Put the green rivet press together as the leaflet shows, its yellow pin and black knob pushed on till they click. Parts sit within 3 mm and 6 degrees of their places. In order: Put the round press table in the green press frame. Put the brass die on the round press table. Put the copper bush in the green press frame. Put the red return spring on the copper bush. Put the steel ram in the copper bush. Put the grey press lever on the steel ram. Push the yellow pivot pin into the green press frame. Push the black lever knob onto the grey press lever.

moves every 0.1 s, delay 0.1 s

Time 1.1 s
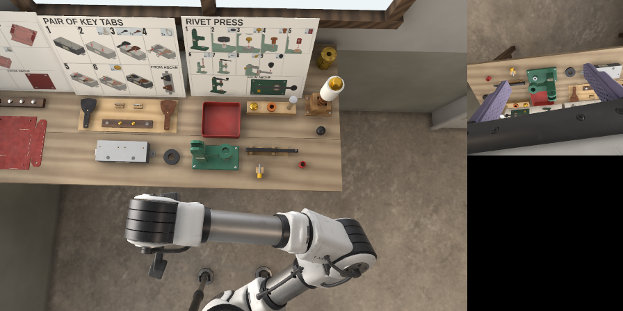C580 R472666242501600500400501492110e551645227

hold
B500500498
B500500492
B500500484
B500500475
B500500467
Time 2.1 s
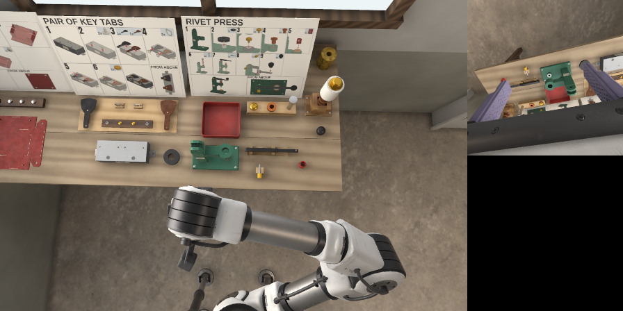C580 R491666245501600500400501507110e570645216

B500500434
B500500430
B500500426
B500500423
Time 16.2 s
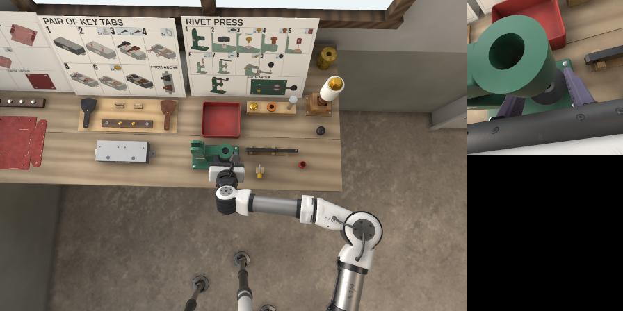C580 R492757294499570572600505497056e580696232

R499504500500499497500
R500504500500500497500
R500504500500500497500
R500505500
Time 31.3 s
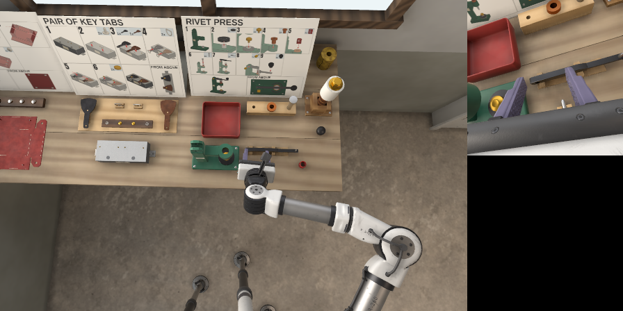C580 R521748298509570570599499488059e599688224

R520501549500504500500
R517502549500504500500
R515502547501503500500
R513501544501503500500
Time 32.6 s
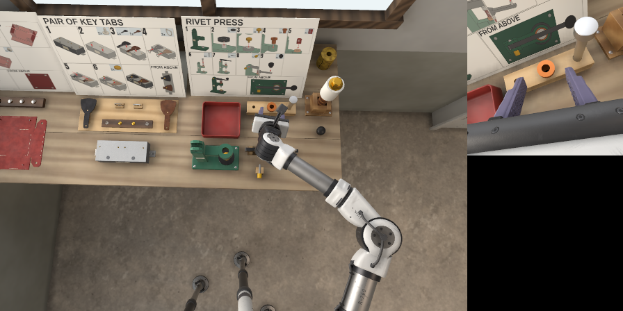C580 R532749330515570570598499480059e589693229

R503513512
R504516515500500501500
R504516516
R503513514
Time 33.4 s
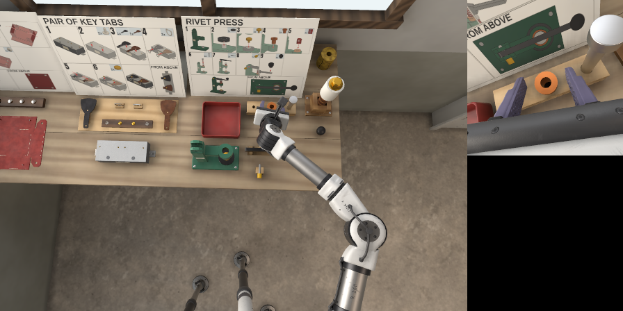C580 R534759339514571569598500480059e584699231

hold
R501500500500500500460
R500500500500500500460
R500500500500500500460
hold
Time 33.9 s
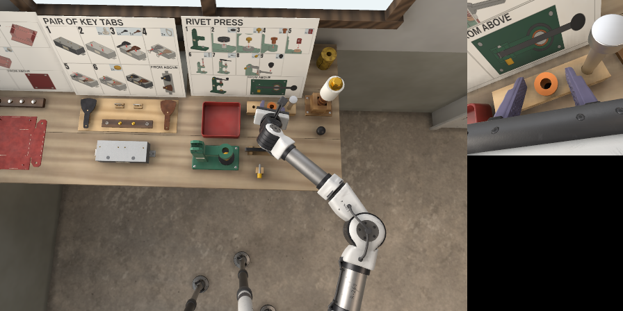C580 R534759339514570569598500480051e584699231

R500500500500500500460
R500500500500500500463
hold
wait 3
R500494500
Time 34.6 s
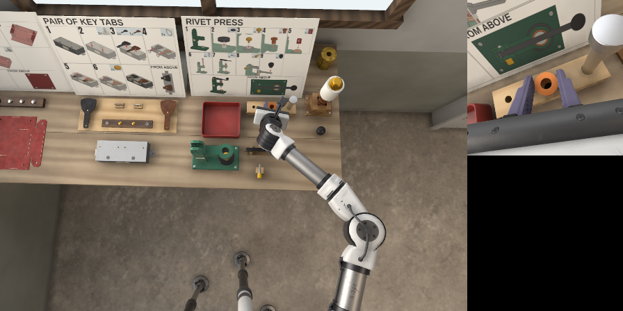C580 R534759339514570570598500480034e584699231

R500488500
R500478500
R498472498e502483499
R494471490500499500500e505480498
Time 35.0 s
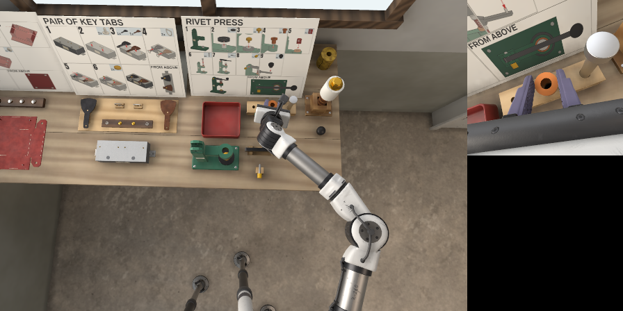C580 R534751339514570569598500480034e585695231

R488473482e508480495
R482475472500498500500
R478474464500497500500
R475474460499496500500
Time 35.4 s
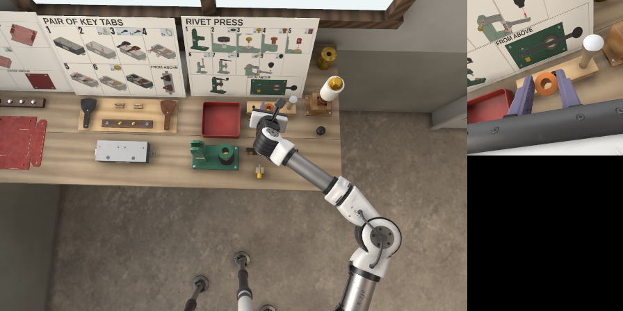C580 R527739328512570570599500483034e589687229

R475475460499497500500
R474475460500497500500
R474475460500497500500
R473476459499496500500
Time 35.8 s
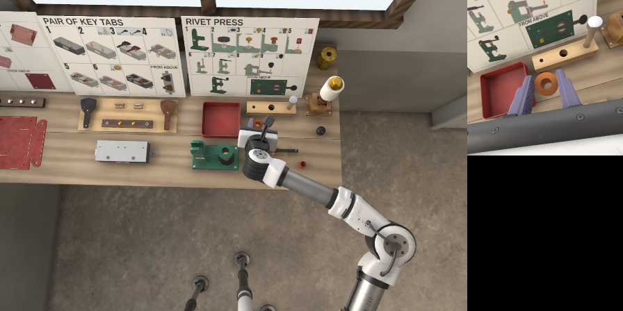C580 R516728311508570571599500488034e591679226

R472478459499496500500
R470481460500497500500
R467485460500497500500e486485502
R466493463500497500500e483488504
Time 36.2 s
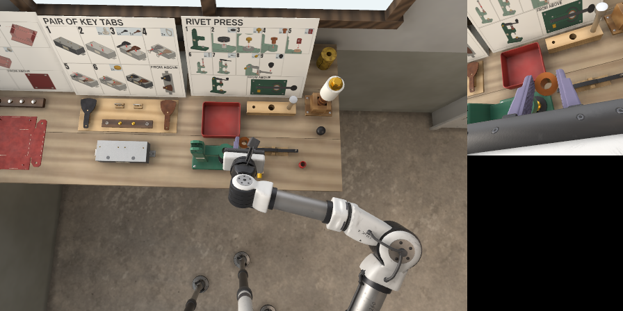C580 R504720294505570571600500493034e588673226

R468501467500497500500
R474506476500497500500
R482507485
R491506493
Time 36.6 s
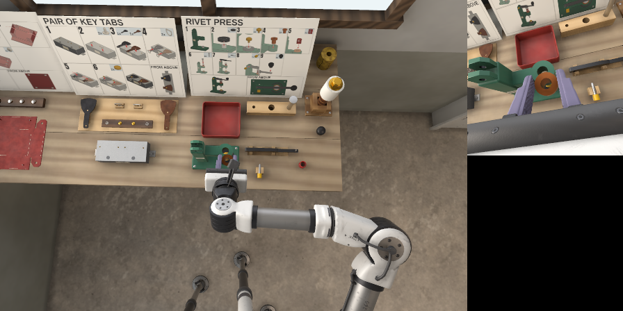C580 R493721283502570572600500497034e581672228

R497503497
hold
hold
hold
R500500505
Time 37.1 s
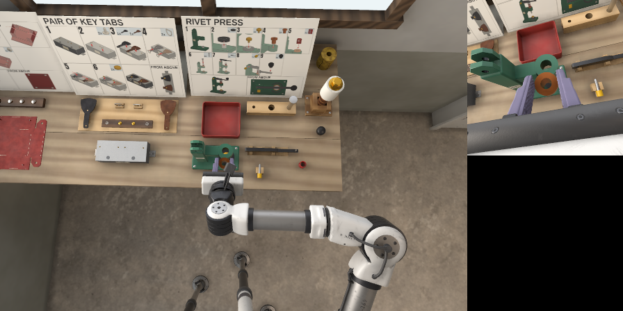C580 R492722282502570572600501497034e581672228

R501501510500499502500
R501501517500499503500
R502501522500500504500
R502501522501500504500
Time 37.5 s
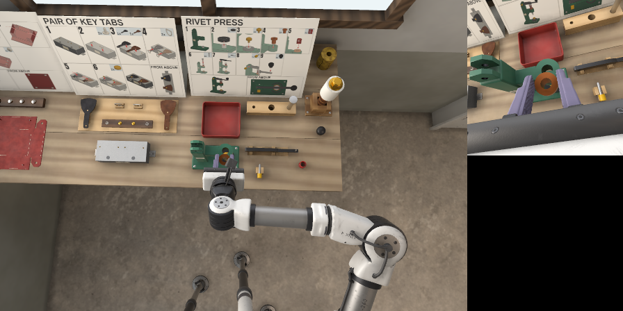C580 R492723287500570571600503497034e582674229

R502500518501500503500
R501500510
R500500504
hold
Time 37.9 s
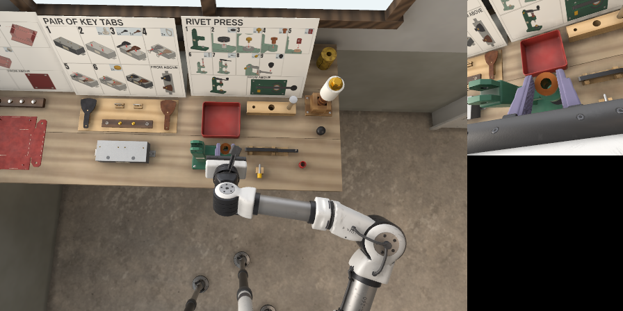C580 R493723294497570572600507497034e582676229

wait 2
R500501499500500501500
R501502499
R501503500
hold
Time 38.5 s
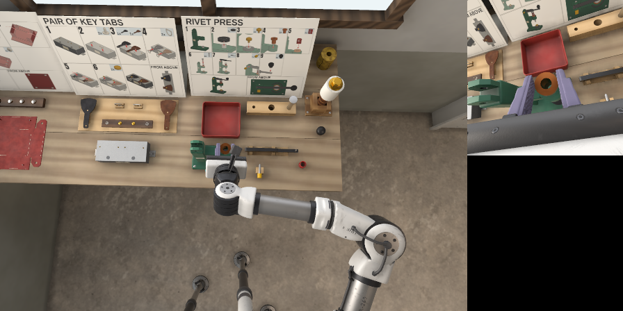C580 R493724293497570572600508497034e583677229

R501501500
hold
R502501500
R502501500
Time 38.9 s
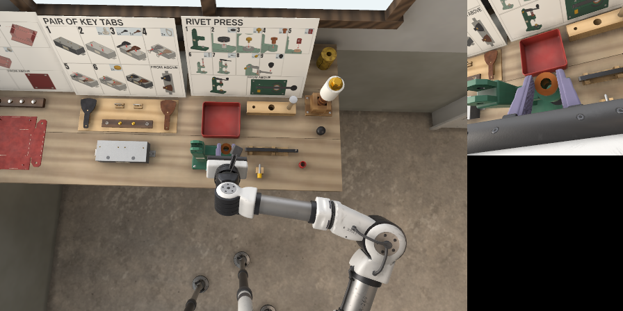C580 R493724293497570572600508497034e583677229

R501501500500500498500
R500502500500500496500
R499504500500500495500
R499506500500500496500
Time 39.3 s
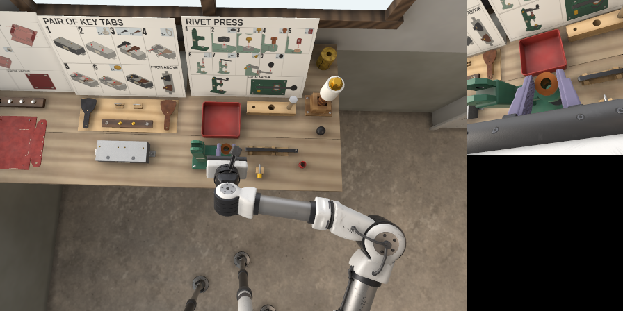C580 R493725293499570572600504498034e581676229

R499506501500500497500
R499505500
R500505500500501499500
R500505500
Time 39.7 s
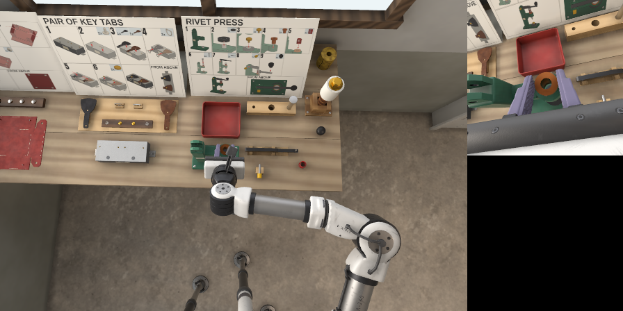C580 R493727293501570572600501498034e580677230

R500505500
R500505500
R500505500
R500504500
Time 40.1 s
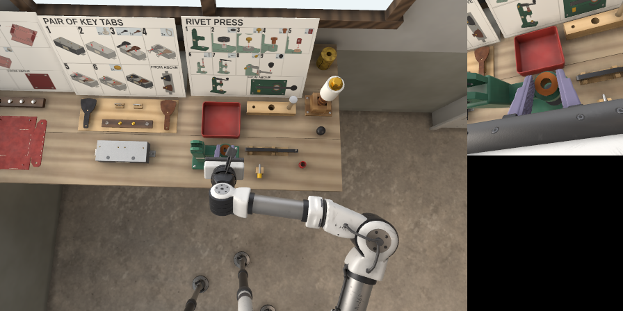C580 R493729293502570572600501497034e579678230

R500502500
hold
R500500500
hold
R500500500500500500515
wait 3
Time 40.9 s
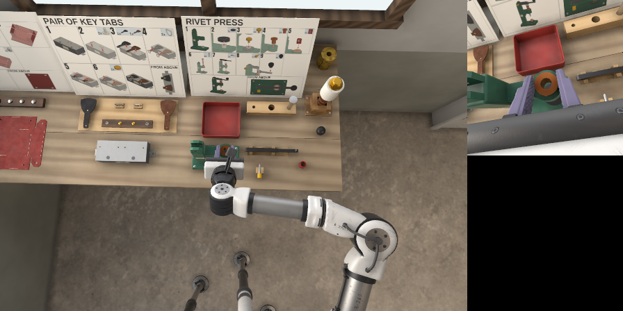C580 R493730293502570572600501497034e579678230

hold
hold
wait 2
R500497496
R500492491
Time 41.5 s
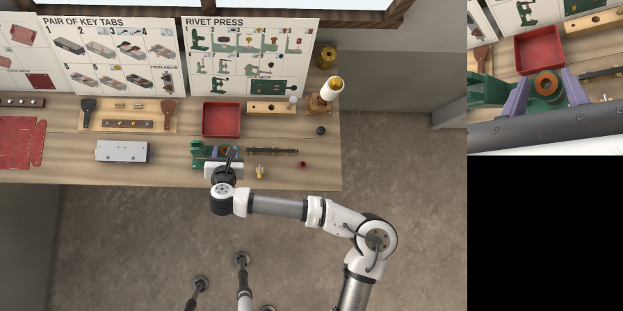C580 R493730293502570572600501497049e580678230

R500485484
R502482480
R510489481
R520500486
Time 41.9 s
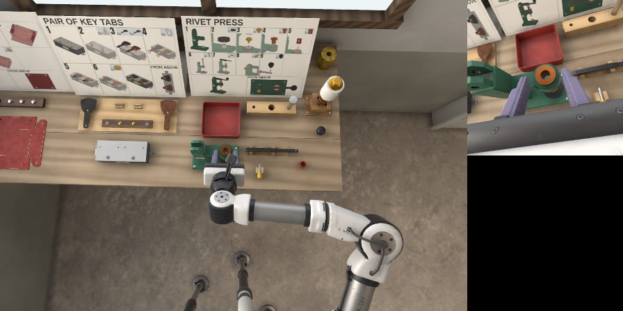C580 R493724286501569572600501497049e583674228

R532511492499500499500
R540518494e536503484
R546522495e541505480
R547523495
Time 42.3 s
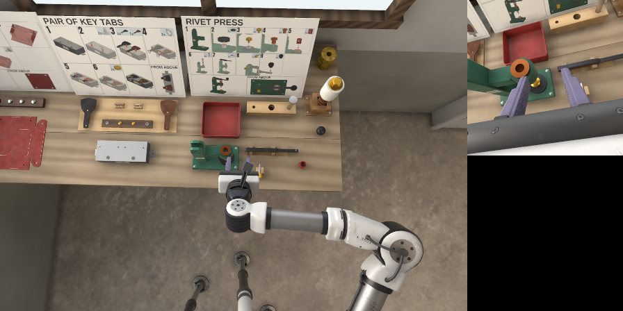C580 R508729283502570572600500497049e597675222

R548524495
R548524494
R548524494
R548524494e533507469
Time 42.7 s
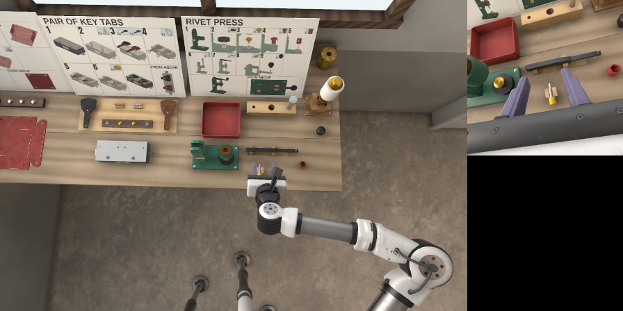C580 R528739281502570571600500497049e614681211

R548523495
R547523495
R545522495
R541520495500500499500e522506469
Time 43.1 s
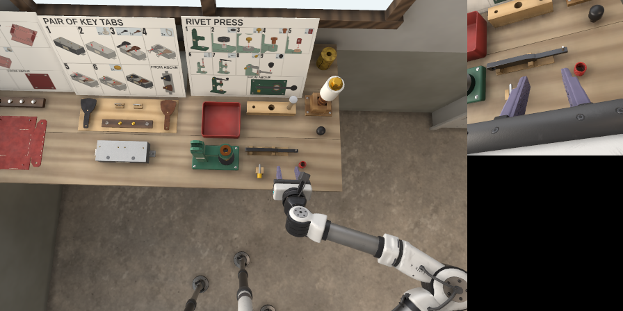C580 R549749278502570571600500497049e628685196

R532515496
R521510497
R511506499
hold
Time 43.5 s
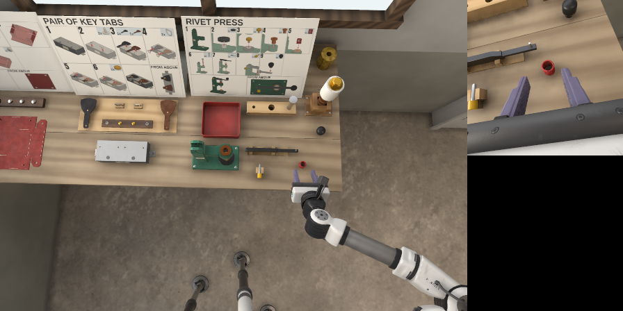C580 R561755277502570571600499497049e633686189

R501500500
hold
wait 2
R499502503
R499506507
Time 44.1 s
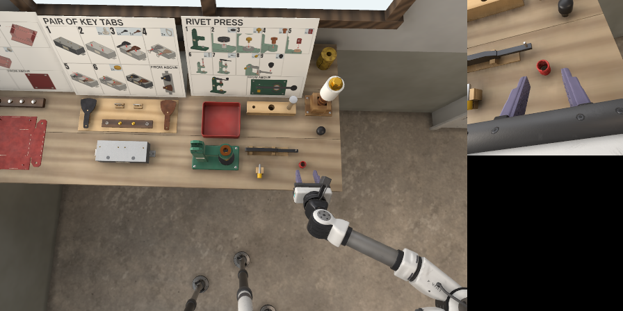C580 R561755277502570571600499497049e632686189

R499510512
R499513515
R500514515e494509511
R500512513e494506510
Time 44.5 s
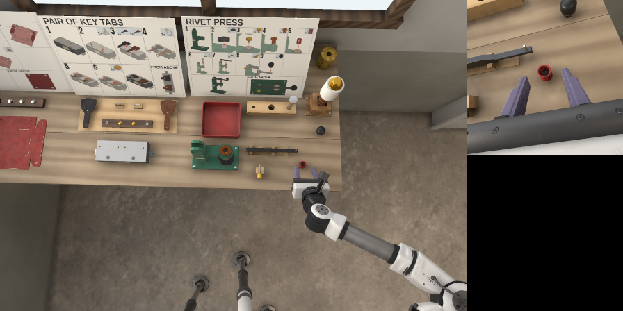C580 R561760282502570571600499497049e631690193

R501508510
R500506506
R500504503
hold
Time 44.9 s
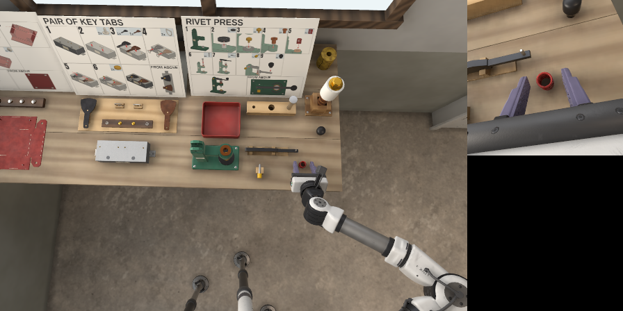C580 R561763286502570571600499497049e629692195

hold
R500500500500500500460
R500500500500500500460
R500500500500500500460
hold
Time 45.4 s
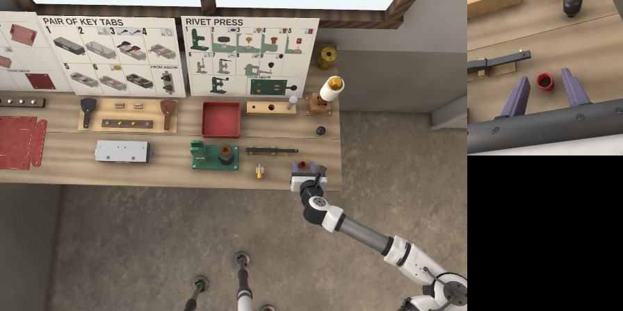C580 R561764286502570571600499497039e629692195

R500500500500500500461
hold
hold
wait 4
R500494500
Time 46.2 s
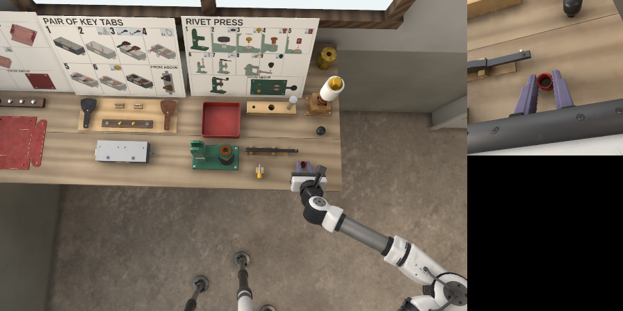C580 R561764286502570571600499497022e629692195

R499487500
R492479500
R484474501e492483509
R471471502e485481518
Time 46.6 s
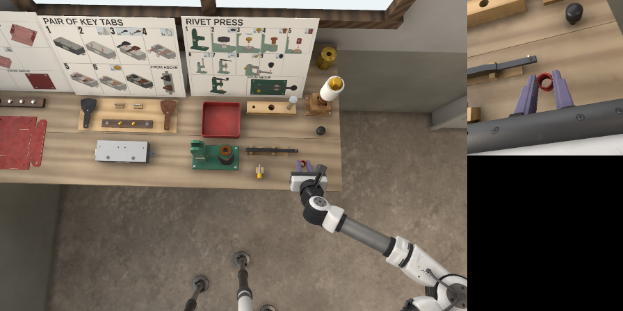C580 R557756286502570571600499497022e628687196

R460470503e479482525
R455470504
R455469504
R454469504
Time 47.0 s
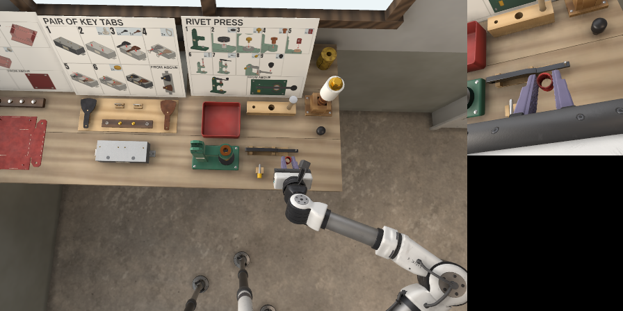C580 R540743288503570571600499497022e618680207

R454469504
R454470504e467484524
R454471504e464484523
R452473504e462486522
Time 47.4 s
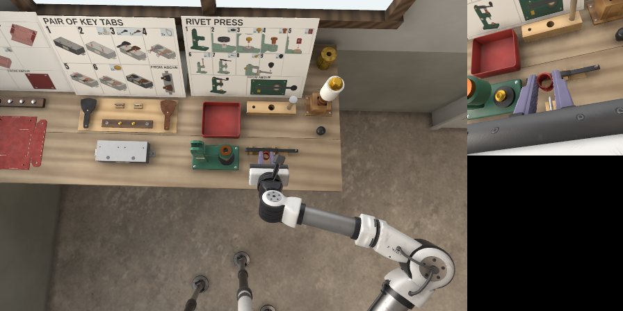C580 R520730289503570571600499497022e603674218

R451477504e460489521
R451485506
R454493508500500501500
R464499507
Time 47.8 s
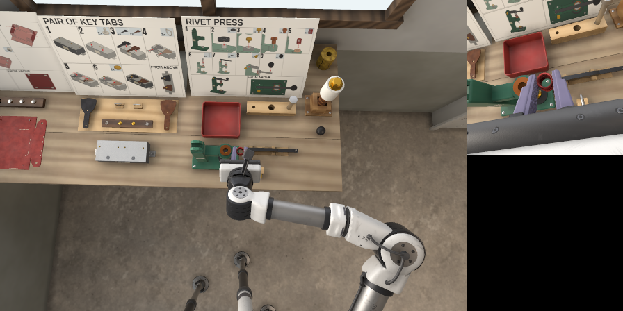C580 R499723292503570571600499497022e585672227

R476502506
R487502503
R495501501
hold
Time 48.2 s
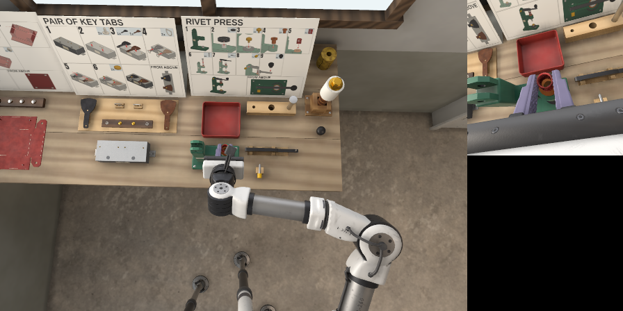C580 R493724293502570571600500497022e579673229

hold
hold
R500502500501500500500
R501504500
R501505500
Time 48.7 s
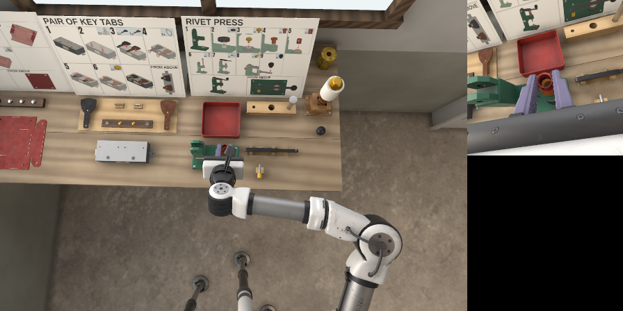C580 R493724293502570572600500497022e579673229

R501505500
R500505500
R500504500
R500504500
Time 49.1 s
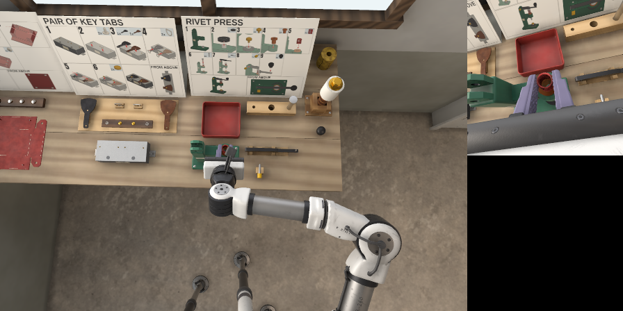C580 R493726293502569572600500497022e579674230

R500504500
R500500500
hold
hold
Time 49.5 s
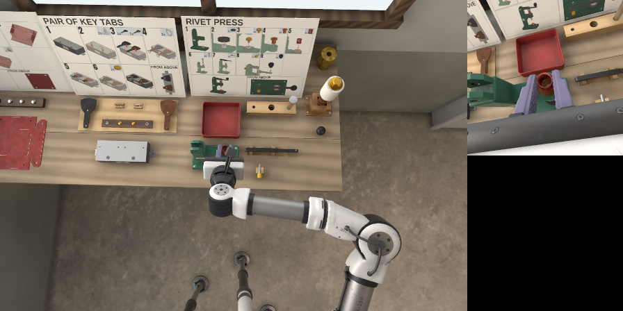C580 R493726293502570572600500497022e579674230

hold
hold
hold
R500500500500500500515
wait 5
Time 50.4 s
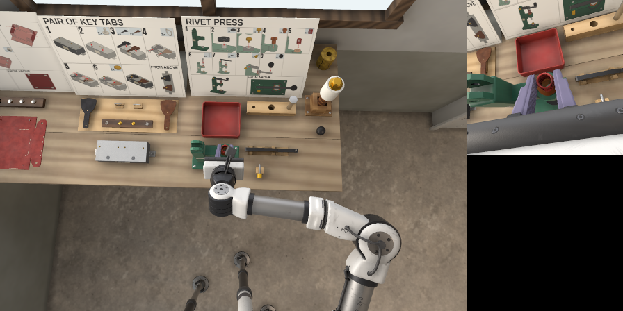C580 R493726293502570572600500497038e579674230

hold
hold
R500496496
R500492491
R501484484
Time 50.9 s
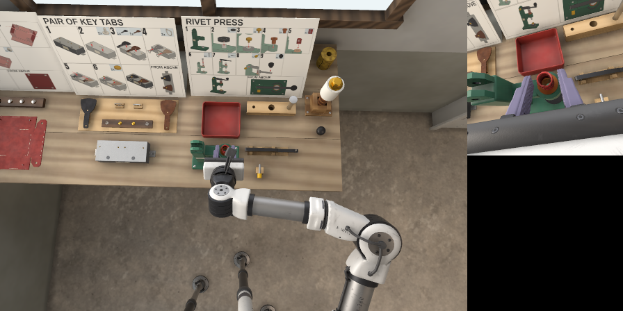C580 R493724291502570572600500497037e579673229

R502479480501500500515
R510481485
R519486495502500500500
R531494509504500500500
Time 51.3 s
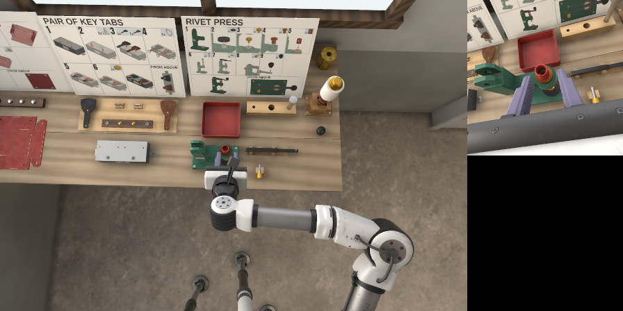C580 R497717286502568573600500497041e585668226

R539501519505500499500
R543508525505500499500
R542511529506500500500
R541514531506500500500e526512488
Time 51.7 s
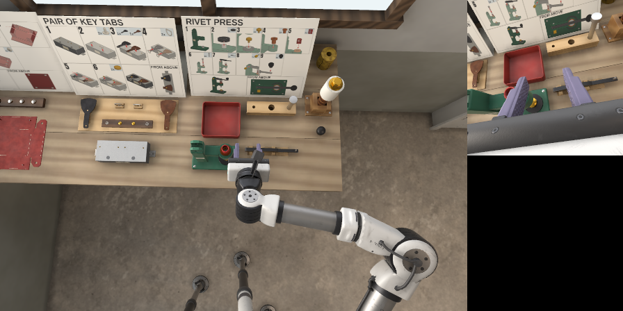C580 R514719296502562578600500497052e598672220

R540515532506500500500e523512489
R539517533506500500500e520516491
R539517533506500500500e518518492
R538518533506500500500e515518493
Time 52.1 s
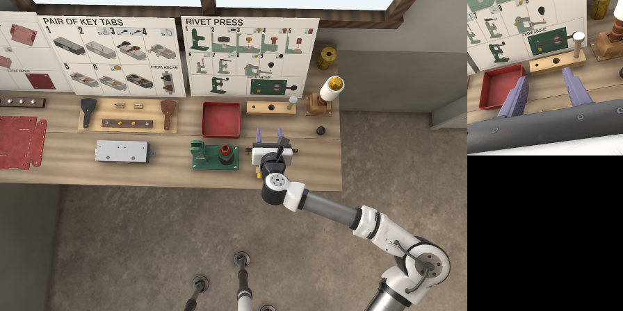C580 R531726310502555583600500497052e607678216

R537517533506500500500e513519494
R535517531506500500500e511520495
R532515529506500500500e509519496
R524512522505500500500e505514498
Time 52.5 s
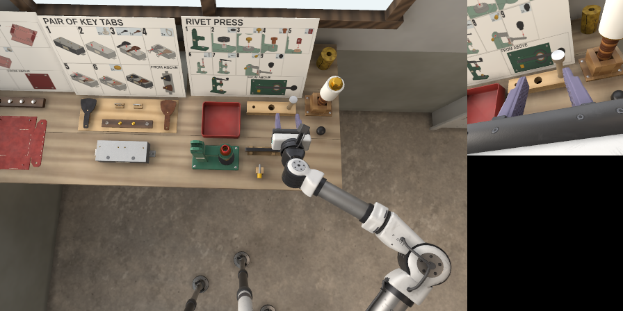C580 R546733323503548588600500497052e612686214

R517508515e503510499
R509504507
R504501503501501500500
hold
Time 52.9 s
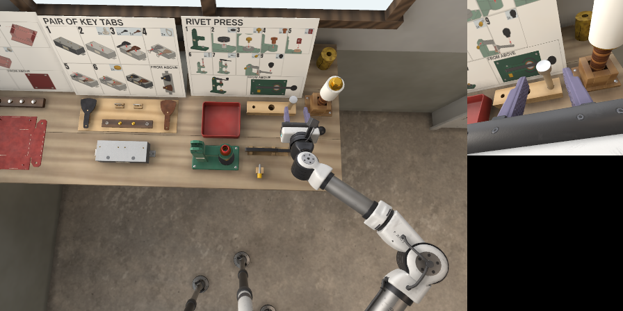C580 R550736327503546589600500497052e613689214

hold
hold
R499502504
R499505508
R499509514
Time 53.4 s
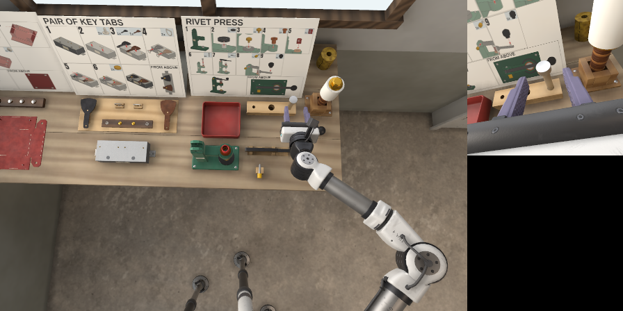C580 R550736329503546589600500497052e612690215

R500511519
R500511520
R500509517e490505508
R500506513e492503506
